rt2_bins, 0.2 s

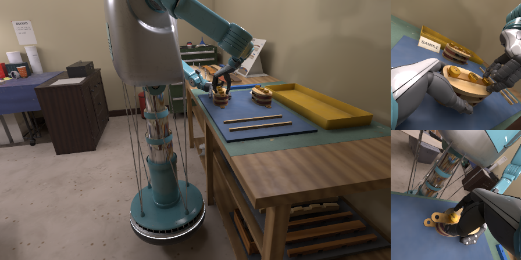R 315 -129 947, 0 -1 -100, -64 77 0, 27, tips 15 18 124, 15 76 125, 6 43 74. L 340 -61 899, -25 -92 -31, -97 24 7, 91, tips 16 6 124, 22 -99 125, 4 -100 125. Base. Camera -218 -1164 1266, 32 85 -41, 93 -37 -5

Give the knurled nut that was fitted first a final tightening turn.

0 128 128 128 128 128 128 182 128 128 128 128 128 128 128 128 128 128 128 128 128 128 128 3 128 128 128 128 128 128 128 130 128 128 128 128
